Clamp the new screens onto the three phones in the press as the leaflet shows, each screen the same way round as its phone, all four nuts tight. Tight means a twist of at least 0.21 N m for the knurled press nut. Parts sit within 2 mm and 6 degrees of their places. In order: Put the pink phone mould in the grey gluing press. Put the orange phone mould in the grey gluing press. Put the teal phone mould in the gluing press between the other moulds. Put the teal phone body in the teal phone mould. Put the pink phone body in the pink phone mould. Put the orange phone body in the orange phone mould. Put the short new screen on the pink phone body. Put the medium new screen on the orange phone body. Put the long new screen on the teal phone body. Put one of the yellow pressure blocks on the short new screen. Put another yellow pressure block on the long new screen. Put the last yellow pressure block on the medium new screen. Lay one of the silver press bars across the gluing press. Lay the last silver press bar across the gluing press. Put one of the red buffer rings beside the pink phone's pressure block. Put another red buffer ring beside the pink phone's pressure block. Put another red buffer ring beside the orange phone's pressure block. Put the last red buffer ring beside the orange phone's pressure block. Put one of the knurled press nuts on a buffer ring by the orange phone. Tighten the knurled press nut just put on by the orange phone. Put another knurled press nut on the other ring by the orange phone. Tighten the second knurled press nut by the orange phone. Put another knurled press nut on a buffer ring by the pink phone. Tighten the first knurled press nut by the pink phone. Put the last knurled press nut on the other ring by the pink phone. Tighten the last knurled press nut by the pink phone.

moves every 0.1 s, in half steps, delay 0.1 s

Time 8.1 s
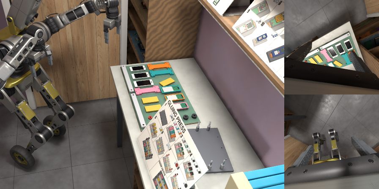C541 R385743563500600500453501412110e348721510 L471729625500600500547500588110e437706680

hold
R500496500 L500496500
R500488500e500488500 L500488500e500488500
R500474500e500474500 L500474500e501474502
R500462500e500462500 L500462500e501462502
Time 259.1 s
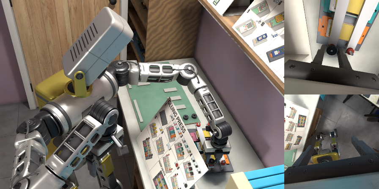C541 R483703394500600500440501420110e438680348 L596787461500600500599500511036e560704517

hold
L500498500500500500485
hold
hold
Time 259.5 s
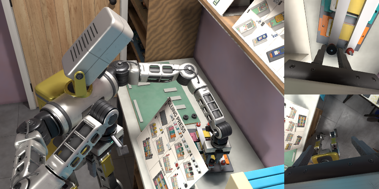C541 R483702394500600500440501420110e438680348 L596787460500600500599500511029e560704517

hold
L500500500500506500500
L500500500500530500492
L500500500500554500500
L500500500500566500500
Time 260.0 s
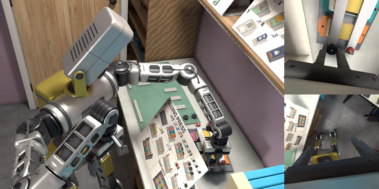C541 R483702394500600500441501420110e438680348 L596787460500600500600500502028e560704517

L500500500500570500500
L500500500500570500504
L500500500500566500500
L500500500500482500500
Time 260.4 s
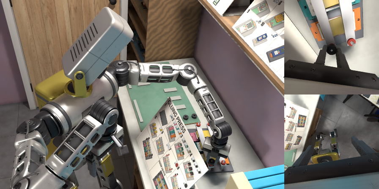C541 R483702394500600500441501420110e438680348 L596787460500600500589500454027e560705517

hold
hold
hold
L500500500500500500500
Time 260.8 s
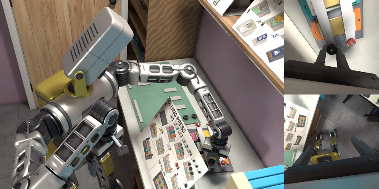C541 R483702394500600500441501420110e438680348 L596787460500600500592500461027e560705517

L500500500500506500500
L500500500500526500500
L500500500500544500500
L500500500500552500500
L500500500500548500500
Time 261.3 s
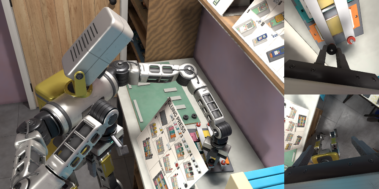C541 R483702394500600500441501420110e438680348 L596787460500600500585500447027e560705517

L500500500500530500500
hold
hold
L500500500500502500510
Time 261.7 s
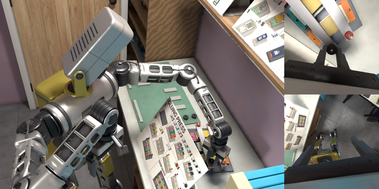C541 R483702394500600500441501420110e438680348 L596787460500600500571500430027e560706517

hold
hold
L500486500
L500464500500502500500
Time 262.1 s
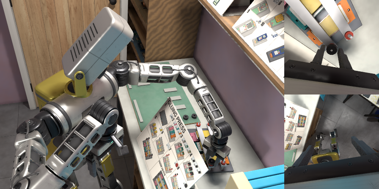C541 R483702394500600500441501420110e438680348 L596787460500600500571500429037e560706517

L501438504500506500500
L500420513500510500500
L498406531500512500500e490454543
L495398553500514500500
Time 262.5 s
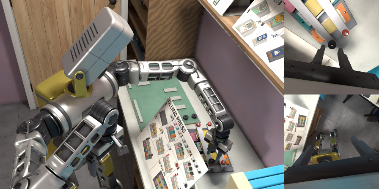C541 R483702394500600500441501420110e438680348 L596775462500600500568500426037e560701521

L492410580500514500500
L491430602499514502500
L492456620501514503500
L492474626502514501500
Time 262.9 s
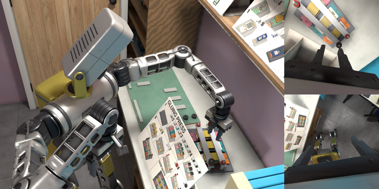C541 R483702394500600500441501420110e439681348 L594756477501600500560499420037e554694538

L491488628502512501500
L489496629499512502500
L489504629499514502500
L491512630502514501500
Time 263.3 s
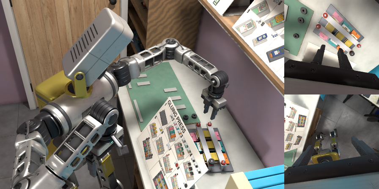C541 R483702394500600500441501420110e439681348 L592752505500600499552499414037e542698557

L491528623502512501500
L491548617502512501500
L493570603500514500500
L494590587500514500500
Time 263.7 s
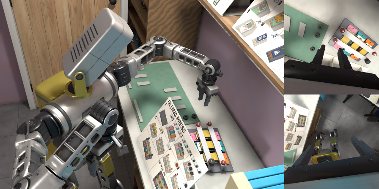C541 R483702394500600500441501420110e439681348 L590758531500600500543500410037e528703569

L494598561500514500500
L496598537501514498500
L499588521501512498500
L501574511500512500500
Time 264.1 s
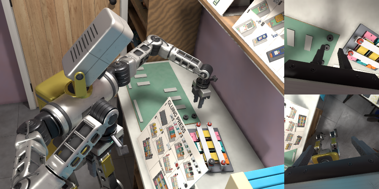C541 R483702394500600500441501420110e439681348 L589779545500600500533500406037e525704571

L501556504500510500500
L499542502501508498500
L500524500
L500508500500502500500
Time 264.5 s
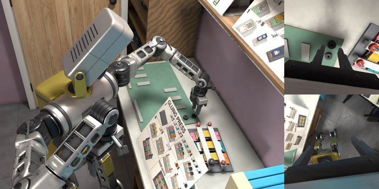C541 R483702394500600500441501420110e439681348 L589792547500600500526500403037e529703569

hold
hold
hold
hold
L501514498
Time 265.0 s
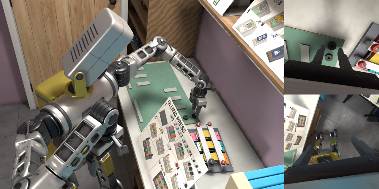C541 R483702394500600500441500420110e439681348 L589793547500600500525500403037e529703568

L499528497
L499534497
L500532500
L500526500
